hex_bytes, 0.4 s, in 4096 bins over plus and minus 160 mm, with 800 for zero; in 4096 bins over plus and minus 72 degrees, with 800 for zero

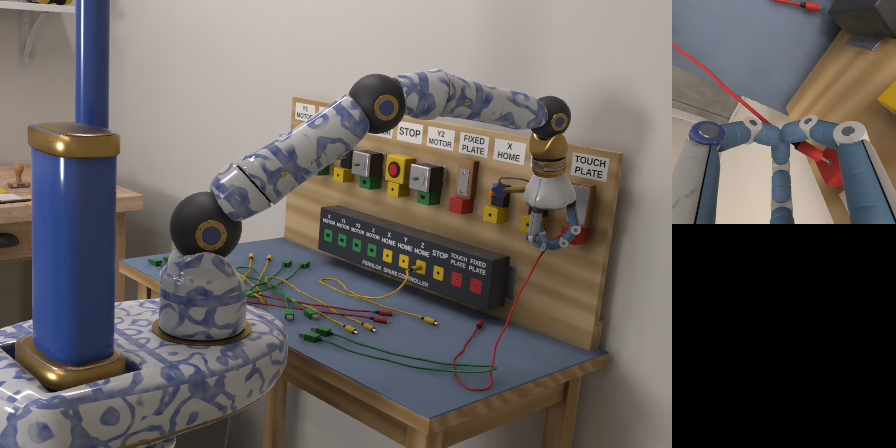R 425 373 1543, 17 97 17, 69 -24 69, 1, tips 0 -11 131, 8 1 135, -6 0 135. Base. Camera 582, 2 23 97, 100 -7 0

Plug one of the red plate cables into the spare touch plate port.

7F083B822800800800FFF800800800800800800800800800800800800
